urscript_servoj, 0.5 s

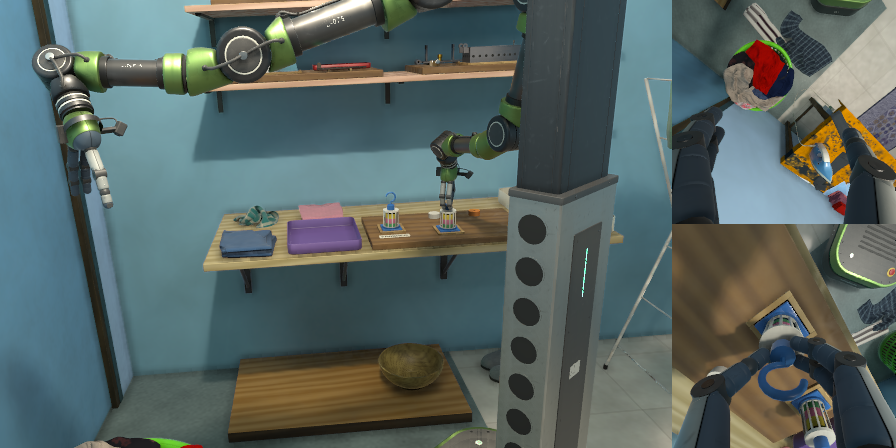R joints 20 9 73 -33 -58 -121, 513 -430 125, 0 2 -100, -40 92 2, 22, tips 0 -24 145, 12 15 146, -12 16 147. L joints 55 65 29 -36 -115 -65, 403 795 433, 0 0 -100, -100 0 0, 126, tips 0 75 145, 12 -74 147, -12 -74 147. Torso joints 830. Base. Camera -667 1106 676, 73 -62 -30, -66 -75 -4
servoj([0.3450, 0.1636, 1.2784, -0.5701, -1.0154, -2.1205]) # right
rq_move(211) # right
set_thumb([0.000, -0.024, 0.145]) # right
set_index([0.012, 0.015, 0.146]) # right
set_middle([-0.012, 0.016, 0.147]) # right
servoj([0.9686, 1.1290, 0.5117, -0.6229, -2.0013, -1.1301]) # left
rq_move(0) # left
set_thumb([0.000, 0.075, 0.145]) # left
set_index([0.012, -0.074, 0.147]) # left
set_middle([-0.012, -0.074, 0.147]) # left
set_torso([0.830])
set_base([0.000, 0.000, 0.0000])

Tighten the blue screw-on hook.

servoj([0.3289, 0.4376, 0.8793, -0.5847, -1.7008, -0.9875]) # right
rq_move(248) # right
set_thumb([0.000, -0.013, 0.142]) # right
set_index([0.012, 0.007, 0.144]) # right
set_middle([-0.012, 0.008, 0.144]) # right
servoj([0.9686, 1.1256, 0.5195, -0.6241, -2.0048, -1.1329]) # left
